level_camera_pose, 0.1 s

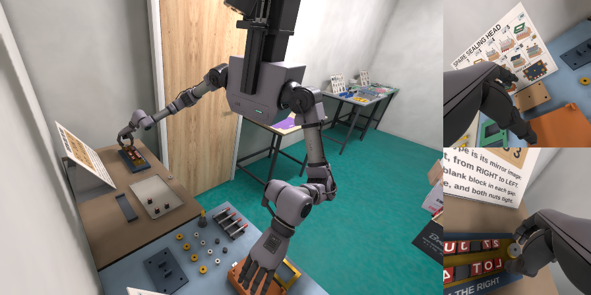R -561 731 1187, 1 100 1, -100 1 -3, 43, tips 15 16 125, 23 75 126, 5 74 125, -12 41 61, -27 39 55. L 148 596 344, 0 100 0, 69 0 72, 96, tips 15 12 123, 26 -105 124, 5 -106 125, -16 -106 122, -40 -102 103. Base. Camera 795, 4 51 86, 100 -8 0
R360683547501600501400501497043t500500500i500500500m500500500r500500500l500500500 L537649336500600500569500572096t500500500i500500500m500500500r500500500l500500500 B500500500

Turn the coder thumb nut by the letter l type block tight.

R360683547500600500406500465051t500497500i501505499m500505500r500499504l500499504
